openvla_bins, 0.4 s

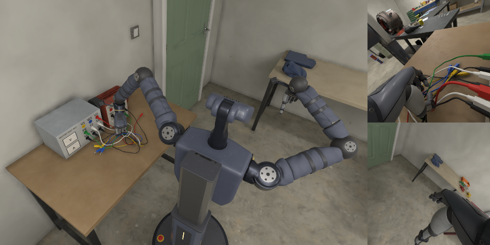R 521 -87 1189, -7 73 68, 49 -57 66, 96, tips 15 -12 123, 21 106 124, 4 106 125, -13 107 122, -28 104 102. L -421 68 1425, -26 76 60, -34 -65 68, 7, tips 18 -31 106, 18 -63 108, 7 -43 74, -10 -40 66, -21 -39 59. Base. Camera 1107, 7 -73 -68

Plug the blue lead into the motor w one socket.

128 128 128 128 128 128 255 128 128 128 128 128 128 128 128 128 128 128 128 128 128 128 129 137 136 128 130 130 17 128 128 128 128 128 128 128 128 128 128 128 128 128 128 128 128 128 128
